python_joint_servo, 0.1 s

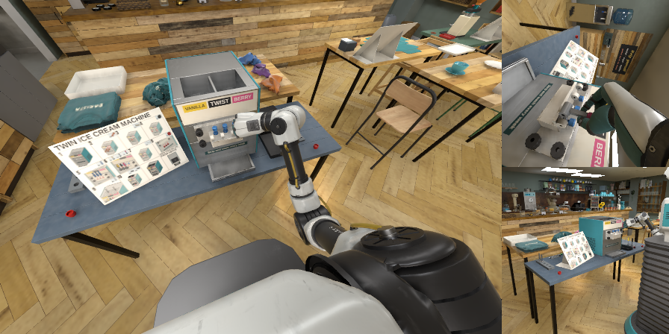R joints 22 13 119 53 -80 -91, 561 -161 1028, 84 7 -54, -7 100 3, 1, tips 16 35 124, 17 56 126, 7 45 62, -10 43 56, -22 42 51. Torso joints 358. Base. Head -20 52. Camera 76 -30 1450, 56 -21 -80, -34 -94 1
arm.servo_j([0.390, 0.235, 2.082, 0.917, -1.402, -1.591])
arm.gripper.move(0.001)
arm.move_thumb(0.016, 0.035, 0.124)
arm.move_index(0.017, 0.056, 0.126)
arm.move_middle(0.007, 0.045, 0.062)
arm.move_ring(-0.010, 0.043, 0.056)
arm.move_little(-0.022, 0.042, 0.051)
torso.move(0.358)
base.move(0.000, 0.000, 0.000)
head.move(-0.349, 0.902)

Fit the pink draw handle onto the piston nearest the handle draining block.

arm.servo_j([0.400, 0.202, 2.072, 0.870, -1.415, -1.602])
arm.move_thumb(0.018, 0.048, 0.120)
arm.move_index(0.019, 0.041, 0.120)
arm.move_middle(0.007, 0.045, 0.063)
arm.move_little(-0.021, 0.041, 0.051)
